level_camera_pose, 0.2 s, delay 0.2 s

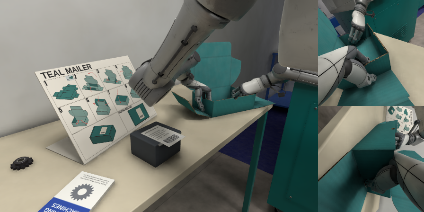R 411 350 1008, -29 67 68, -92 0 -39, 0, tips 18 47 132, 20 59 135, 5 59 135, -12 58 132. L 206 349 872, 11 97 -21, -90 0 -44, 0, tips 17 -44 134, 26 -58 135, 7 -59 137, -12 -52 131. Base. Camera 372, 0 36 93, 100 1 0
R603588502471567568408500461000t500500500i500500500m500500500r500500500 L551587468511597479410500456000t500500500i500500500m500500500r500500500 B500500500

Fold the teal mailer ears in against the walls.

R603589502470563572408500462000t504531483i501479490m501490494r500495497 L551588468510597479410500456002t499503499i499496500m501496500r500496500
